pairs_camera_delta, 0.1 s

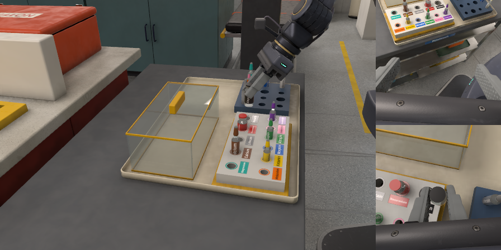R 157 -89 881, -57 72 40, -3 -51 86, 23. L 431 -82 510, -47 31 83, 70 -45 56, 110. Camera 1287, -4 -86 -51

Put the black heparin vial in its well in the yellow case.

R: position x=-11 y=+19 z=-15 rotation rx=-0.1 ry=-2.6 rz=-1.0 grip=-4 | L: position x=+0 y=+0 z=+0
